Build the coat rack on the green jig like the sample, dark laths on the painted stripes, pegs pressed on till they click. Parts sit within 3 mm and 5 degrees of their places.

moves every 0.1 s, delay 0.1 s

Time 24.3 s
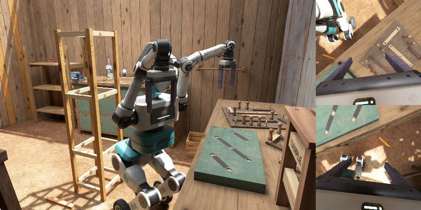C515 R506568482500600500423500436128e481532546 L617568610500600500577500564128e548529603

hold
L500501502501499500500
L500503511503496502500
L499507527507491504500
L496510544511484507500e513501501
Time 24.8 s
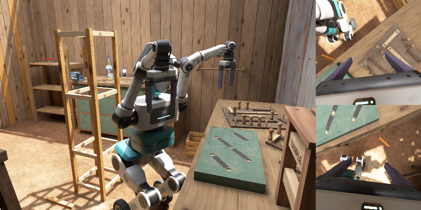C515 R506568482500600500423500436128e481532546 L617569614498600503574499568128e549529603

L490511558516478510500e517502502
L482509571521474513500e522504500
L472504578526470515500e525506498
L462495579530468517500e527508498
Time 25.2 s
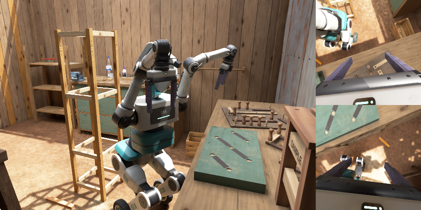C515 R506568482500600500423500436128e481532546 L611573641477594525547489587128e556530603

L452484574533467519500e529509499
L446473565534467520500e530511499
L443463551535468521500e530512499
L445455536535470522500e528513499
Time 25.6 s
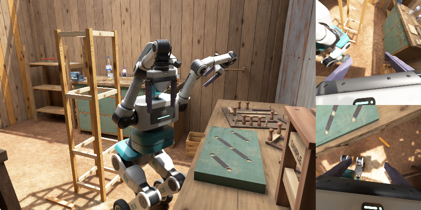C515 R506568482500600500423500436128e481532546 L589565671436565542510453588128e568534603

L452450522533474522500e526513500
L461451510529478521500e522512500
L470456501525482518500e519511500
L479464496520486515500e515509500
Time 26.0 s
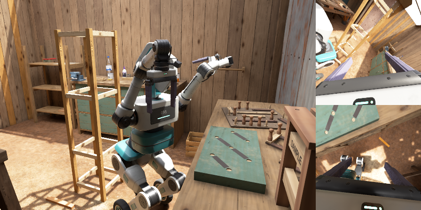C515 R506568482500600500423500436128e481532545 L570544679408523532502420560128e579539604

L487474495513490511500e510507501
L494486497507495506500e506504501
L498495499503498502500
hold
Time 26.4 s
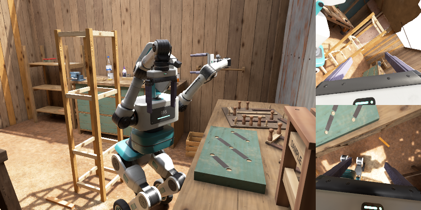C515 R506568482500600500423500436128e481532545 L565535677403506523506412547128e583542604

L500500500
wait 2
L500501500499500501500
hold
L501501501497499502500
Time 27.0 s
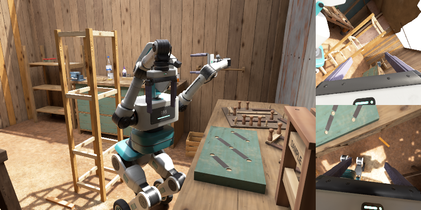C515 R506568482500600500423500436128e481532545 L565535677403505522506412546128e584542604

L501502501495497502500e508504503
L501503501494496503500
L501503502493496504500e513508504
L500503502491495504500e515511505
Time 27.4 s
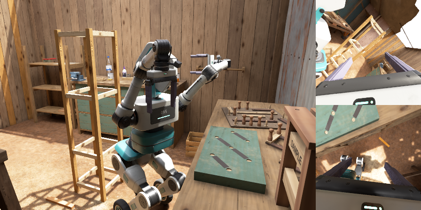C515 R506568482500600500423500436128e481532546 L565536677402502518508416553128e586543606

L501503502490494505500e516512506
L500503501489493505500e517513508
L500504501488492505500e519515509
L500503501487491505500e520517511
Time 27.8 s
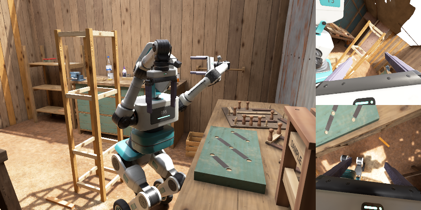C515 R506568482500600500423500436128e481532546 L565537678400498510508424565128e593548608

L499503501486490505500e521519513
L498503501485489505500e521521515
L498502500485487504500e521522517
L498501499485486503500e520524519
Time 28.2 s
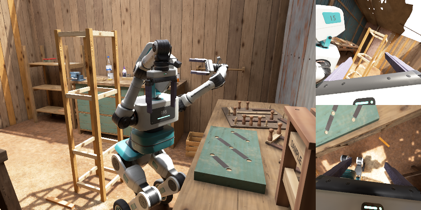C515 R506568482500600500423500436128e481532545 L565538678400492495501440580128e602557614

L498500498485486502500e519526521
L498499497484485502500e518528523
L497498496484484501500e516529525
L497497494485483499500e514530528
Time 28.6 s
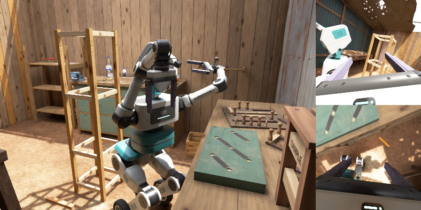C515 R506568482500600500423500436128e481532546 L564538677405484474481463591128e610568623

L498495493486482497500e511531532
L498494491487482496500e508530533
L498493489487482495500e504528534
L499492488488482494500e501529536
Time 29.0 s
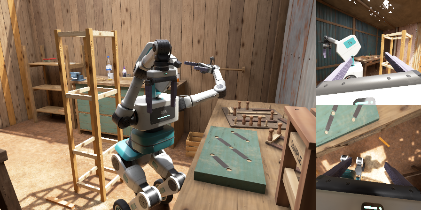C515 R506568482500600500423500436128e481532546 L563536674414481453455483588128e615581637

L501491487489482492500e497527539
L503491485491482491500e493523539
L504491482492482490500e489520540
L505490480493482488500e484517542
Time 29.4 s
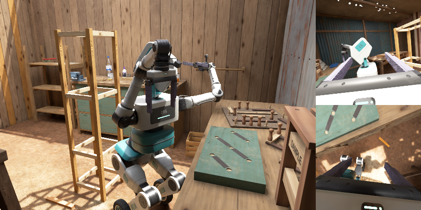C515 R506568482500600500423500436128e481532546 L564532667427483433432503573128e614592653

L508489478495483488500e480514543
L514488475498483489500e475509543
L521489469502482491500
L527491465507482496500e470498536
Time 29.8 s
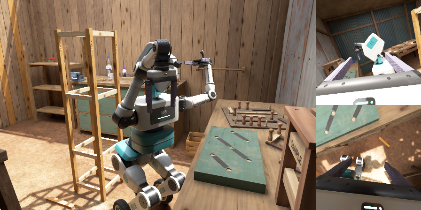C515 R506568482500600500423500436128e481532545 L567528659442490419419518556128e605598672

L533494462511484503500e474492527
L536498462514486508500e480488518
L538503462517486512500e485485511
L539507463518486515500e487484508
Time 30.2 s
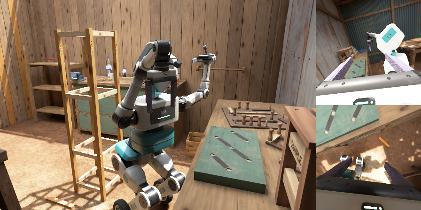C515 R506568482500600500423500436128e481532546 L583526641465506407407506535128e594595685

L539511463518486516500e491482504
L538515465518486516500e494480501
L537518466518486515500e495479499
L535521468518487513500e495478497
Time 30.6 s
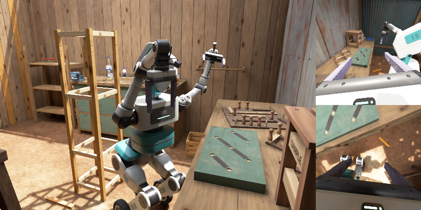C515 R506568482500600500423500436128e481532546 L600532625481526405404476513128e589586687

L534524470519487512500e495477495
L532526472519487511500e498477492
L530527474518488510500e500478490
L528529475517489509500e502479488
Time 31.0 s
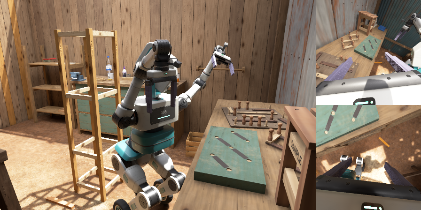C515 R506568482500600500423500436128e481532546 L614542612491550414410459486128e587576684

L526530477517489508500e502480487
L524531479517490508500e503481485
L523531482517491507500e504482483
L521532483516492506500e505484482
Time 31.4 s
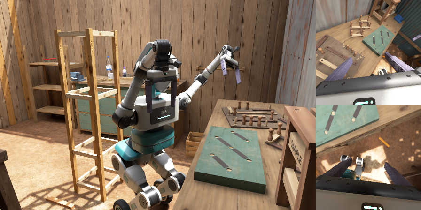C515 R506568482500600500423500436128e481532546 L625556602495570429420455461128e588567678

L518531485515492505500e505486483
L516530487515493504500e505487482
L515529488515494503500e506489481
L513529489513494503500e507491482
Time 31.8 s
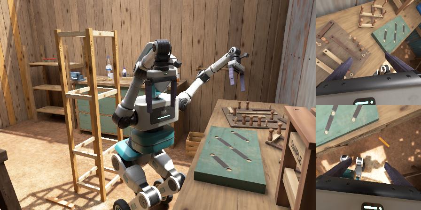C515 R506568482500600500423500436128e481532546 L633569596496585447428461443128e590560670

L511527491512495503500e506493483
L510526492511496503500e506494483
L509524493511496502500e506495484
L508522494510497501500e506496485
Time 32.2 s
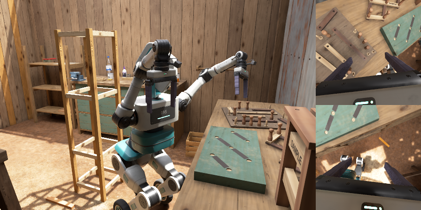C515 R506568482500600500423500436128e481532546 L638581592495593463435469431128e593557662

L506519495509498501500e505497486
L505518496507498501500
L504515497506498501500
L503513498505498501500
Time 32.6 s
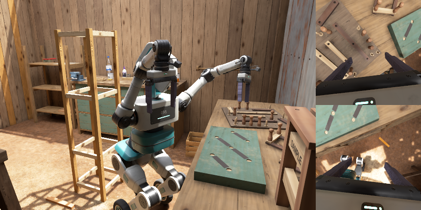C515 R506568482500600500423500436128e481532546 L641590590494597475437477425128e596555656

L503510498505499501500
L502508498504499501500
L501505498
hold
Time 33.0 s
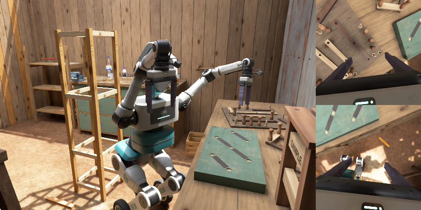C515 R506568482500600500423500436128e481532546 L642594589493598482439481423128e597554652

L500501500
hold
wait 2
L500499500
L500498500
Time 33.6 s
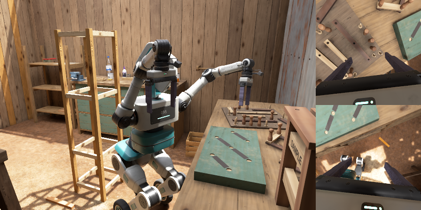C515 R506568482500600500423500436128e481532546 L642594589493598482439481423128e597554652

L499495500498500499500
L499492499495499499500
L498489499493499499500
L498486498492499500500
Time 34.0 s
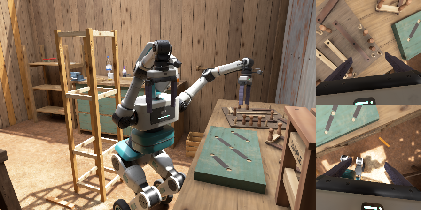C515 R506568482500600500423500436128e481532546 L642592589494597478440479423128e596554653

L497482498491499500500
L496479498489499499500
L495476498487499499500
L494473499485499499500
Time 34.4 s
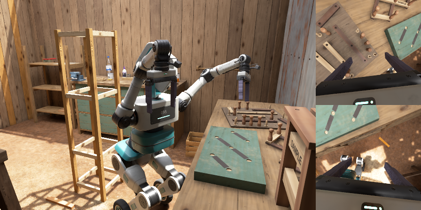C515 R506568482500600500423500436128e481532546 L640585588496593465440469426128e595556659

L493469499484499499500e494508519
L491465500482500499500e493508520
L488462502481501499500e493511521
L487460504480501499500e494514521
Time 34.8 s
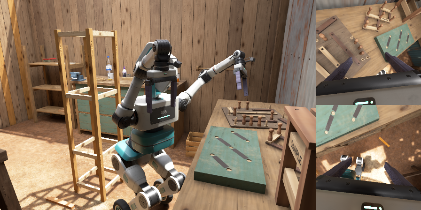C515 R506568482500600500423500436128e481532546 L637571588498582443440453435128e593560667

L485456506478501499500e495517520
L481453509477502500500e496519519
L478450512476504500500e497520518
L476449516475505499500e500521516
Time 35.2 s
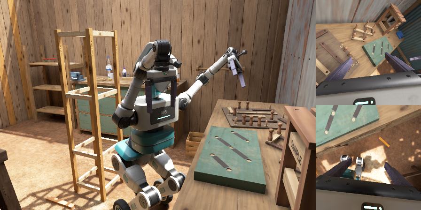C515 R506568482500600500423500436128e481532545 L630552590498559419439436454128e590567676

L473448521475505500500e500524515
L469448525475507500500e500524512
L465448530474509499500e503525509
L462449536474510499500e505526506
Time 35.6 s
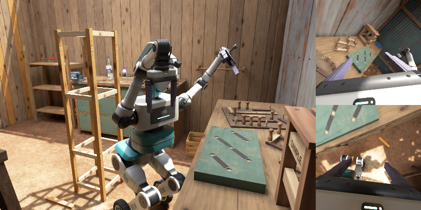C515 R506568482500600500423500436128e481532546 L618529599491525404435425486128e590577682

L459451542474511499500e507525503
L456455547474513498500e507526501
L453460552475515498500e510523497
L451465557476516497500e511521494
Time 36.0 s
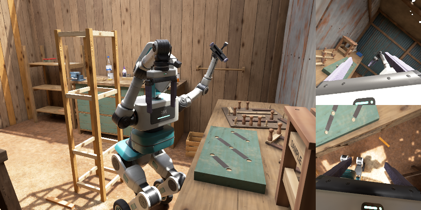C515 R506568482500600500423500436128e481532545 L600508617475487404435429527128e592588684

L450471561476517496500e513519492
L449478565477519495500e513516489
L449485567479520494500
L450493569480520493500
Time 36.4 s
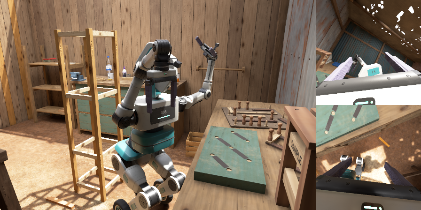C515 R506568482500600500423500436128e481532546 L578495643451458424443449565128e598596681

L451501571482520492500e514506483
Re500499501 L459512561486519490500e518501476
L470524541491517487500e523496465
L479532524495516486500e526491456
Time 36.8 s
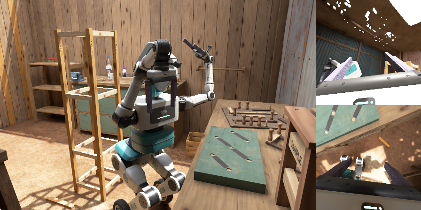C515 R506568482500600500423500436128e481532546 L558495672428449454461475589128e604598673

L487534516499514486500e522487455
L493534513500512487500e517484456
L496532510501511487500e513479455
L498529506502510488500e508475458
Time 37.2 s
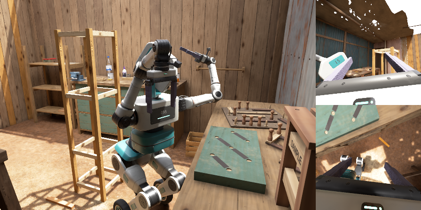C515 R506568482500600500423500436128e481532546 L551509681411464473477485596128e614594654

L498526504502509488500e504476460
L499523501501508489500e500474463
L500519499501507489500e496471465
L500517497502506490500e493472468
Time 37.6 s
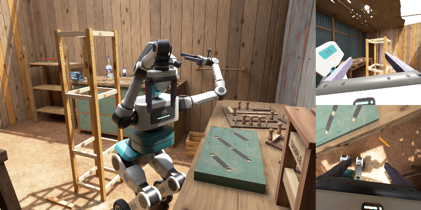C515 R506568482500600500423500436128e481532546 L550521683403480485488486598128e616583636

L500514496502505491500e491474471
L500512495502505491500e490476475
L500510495502504492500e488476477
L499507494502503493500e487477480
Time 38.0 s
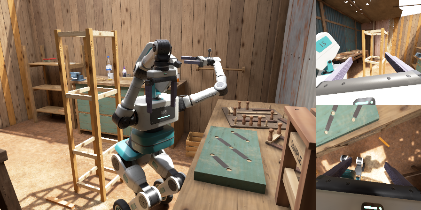C515 R506568482500600500423500436128e481532546 L551527681400495493494484599128e612572623

L498506494502503494500e487480482
L498505494502503494500e488483485
L499503495501502495500e489485488
L499502496501501496500e489487490
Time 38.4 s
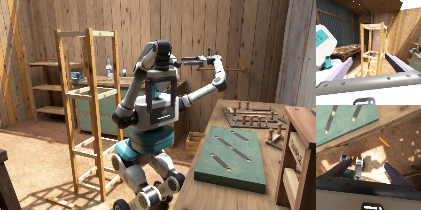C515 R506568482500600500423500436128e481532546 L550530679400504498497482598128e607563615

L499502496501501497500e491489492
L499502497501501497500e493492494
L499501498e495495496
hold
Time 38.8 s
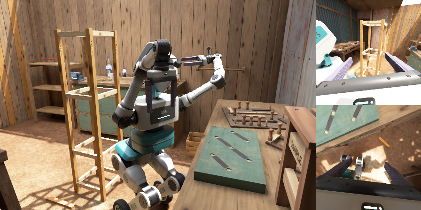C515 R506568482500600500423500436128e481532546 L549531677400510500498480598128e603558612

hold
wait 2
L499501499
L499501498499499500500
L499502497497497501500e505505504
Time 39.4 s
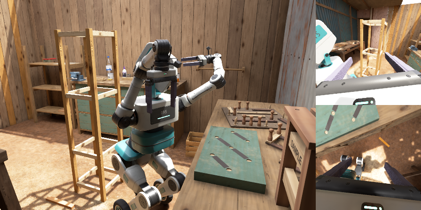C515 R506568482500600500423500436128e481532545 L549531677401510500498480598128e602558611

L498503497496495502500
L498504495495494502500e509511509
L497504493494493502500e511514511
L496504491494491503500e512515513
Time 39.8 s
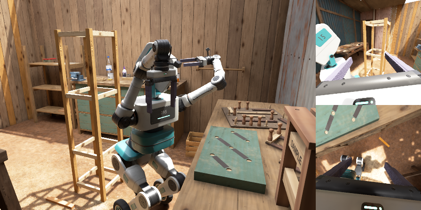C515 R506568482500600500423500436128e481532545 L548533675401507492491487599128e605561614

L495505490493489503500e513517515
L495505488492488502500e513520518
L495505485492487501500e513522520
L495506482493485501500e512524523
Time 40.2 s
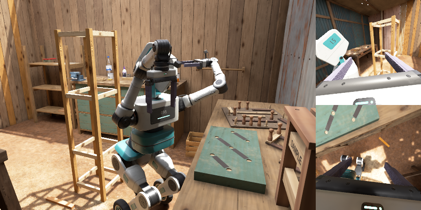C515 R506568482500600500423500436128e481532546 L546535670403502475475497597128e610568620

L495506480493484500500e511525526
L495506477493483498500e509526529
L495506474494482497500e507527531
L496507471496481495500e504528536
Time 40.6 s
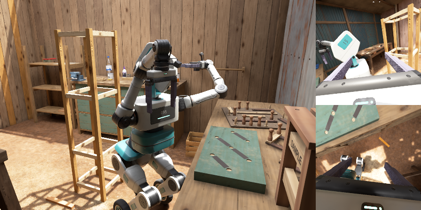C515 R506568482500600500423500436128e481532545 L544537660412499452452508587128e615579631

L497508469497480494500e500525539
L499510466499480492500e496524541
L501512464501480491500e492521542
L503514463504481489500e488518543
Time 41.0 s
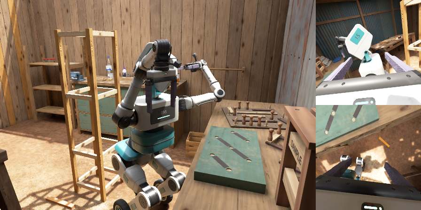C515 R506568482500600500423500436128e481532545 L543541648428504431432516571128e615591647

L505517462506482488500e483517546
L509518462508483488500e479512545
L522504464507482493500e476507543
L545476469500479502500e475502538
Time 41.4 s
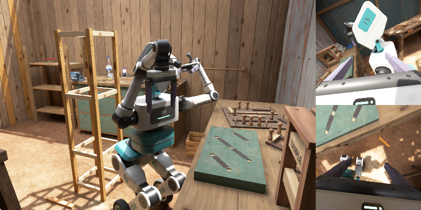C515 R506568482500600500423500436128e481532545 L547548630455524414417524550128e608598667

L570455476493475509500
L587450482490472511500e478494524
L596456489492469509500e479488519
L597467494496468507500e481482516
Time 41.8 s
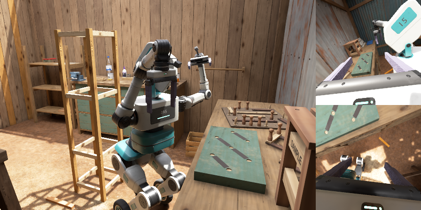C515 R506568482500600500423500436128e481532546 L578531620488514402402516514128e597597681

L584486493503473508500e484479511
L562508487510482513500e488479506
L544523479514488517500e492479501
L535529477515491518500e496479497
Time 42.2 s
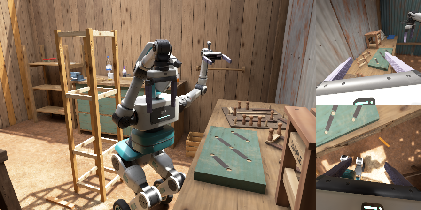C515 R506568482500600500423500436128e481532546 L608528616517522404401505484128e589588687

L531532478516491518500e496477495
L529533480516491517500e497476493
L526533481516492516500e499477490
L524534483515492515500e501477488
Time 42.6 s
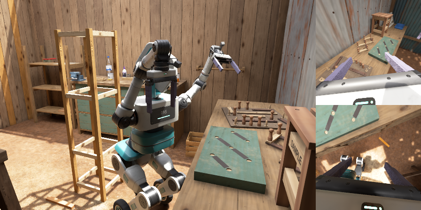C515 R506568482500600500423500436128e481532546 L623543606519552417407482468128e588577685

L521535484515492514500e501478487
L519534485515492513500e503479484
L517534486515493512500e504480482
L515533488515493511500e505482481
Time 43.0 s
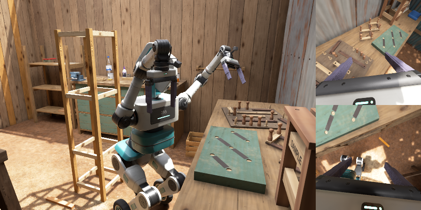C515 R506568482500600500423500436128e481532546 L631556599515571431415473454128e588567678

L513532490514493510500e506485481
L511531490513494509500e506487481
L510530491513495508500e506488480
L508528492512495507500e507490480
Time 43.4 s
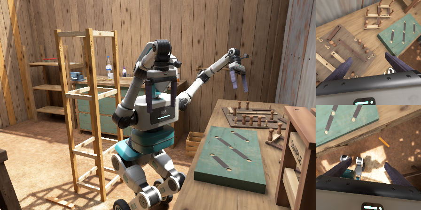C515 R506568482500600500423500436128e481532546 L638572594507587452426472439128e591560670

L506526493511495507500e507492481
L505524494510496506500e506494482
L505522495509496505500e506495483
L504520496508497505500e506496484
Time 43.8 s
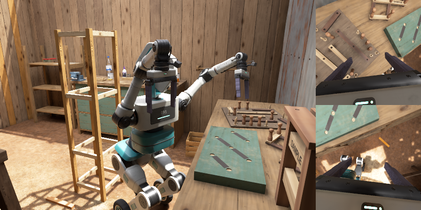C515 R506568482500600500423500436128e481532546 L640584591500595467433476430128e594556661

L503518496507497504500e505497486
L502516497507497503500e504498488
L502513498506498502500
L501510498504499502500
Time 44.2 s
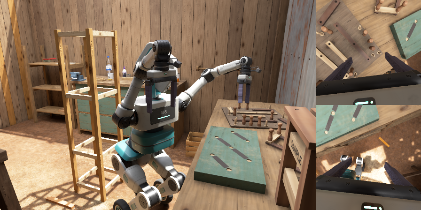C515 R506568482500600500423500436128e481532545 L641591590495597478438480424128e596555655

L501507499503499502500
L501505499
hold
L500501500
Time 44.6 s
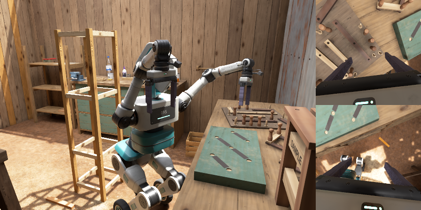C515 R506568482500600500423500436128e481532545 L642594589493598482439482423128e597555652

hold
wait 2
L499499500
L499498501
L497496501499501500500
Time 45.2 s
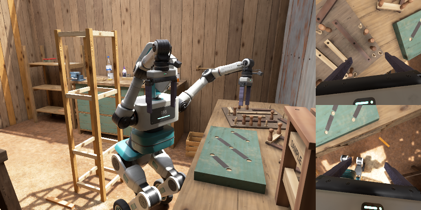C515 R506568482500600500423500436128e481532545 L642594589494598482439482423128e597555652

L496493501498501500500
L494490502497502500500
L492488503496502499500
L491487503495503499500
